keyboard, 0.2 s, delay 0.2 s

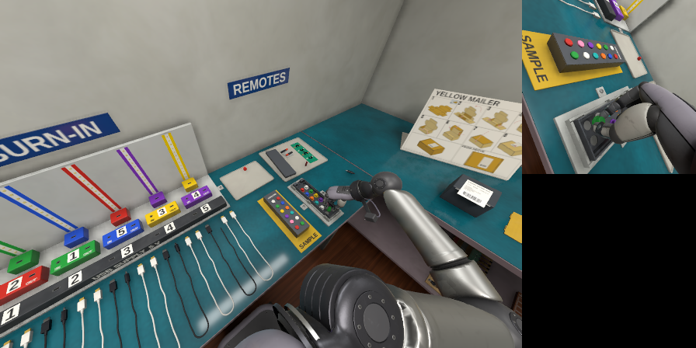R 246 538 339, 0 100 0, -86 0 51, 2, tips 13 28 105, 14 49 106, 5 37 58, -8 35 51. Base. Head -36 47. Camera 592, 0 73 68, 100 0 0

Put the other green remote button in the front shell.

> f3 x2
